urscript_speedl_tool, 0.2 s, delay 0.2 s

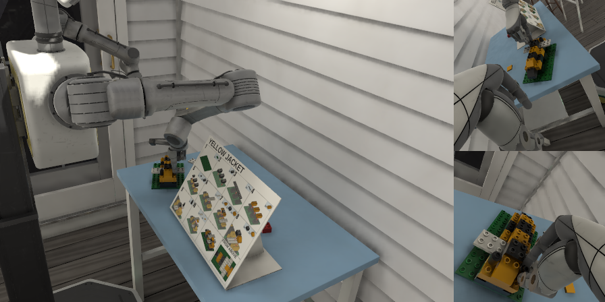R -157 754 1295, -1 100 0, -4 0 100, 2, tips 16 37 134, 19 63 136, 7 49 68, -11 47 60. L -348 669 1621, 0 100 0, -66 0 75, 26, tips 14 -21 134, 17 -80 135, 6 -47 80, -11 -44 71. Base. Camera 1572, 3 46 89, 100 -6 0

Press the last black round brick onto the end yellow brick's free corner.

speedl(in_tool([0.000, 0.000, 0.000, 0.00, 0.00, 0.00]), a=5) # right
rq_move(255) # right
set_thumb([0.000, 0.000, 0.000]) # right
set_index([0.000, 0.000, 0.000]) # right
set_middle([0.000, 0.000, 0.000]) # right
set_ring([0.000, 0.000, 0.000]) # right
speedl(in_tool([0.000, 0.000, 0.000, 0.00, 0.00, 0.00]), a=5) # left
rq_move(190) # left
set_thumb([0.000, 0.000, 0.000]) # left
set_index([0.000, 0.000, 0.000]) # left
set_middle([0.000, 0.000, 0.000]) # left
set_ring([0.000, 0.000, 0.000]) # left
set_base([0.000, 0.000, 0.00])
